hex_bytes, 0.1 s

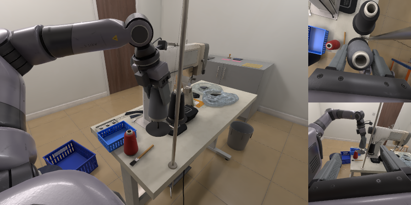R 248 64 36, -61 7 79, 73 -35 59, 94. L 14 204 434, 24 93 27, 74 1 -68, 56. Camera 527, 0 46 89, 100 0 0

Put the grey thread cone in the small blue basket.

80080080080080080000083F78C77280E8017D8928
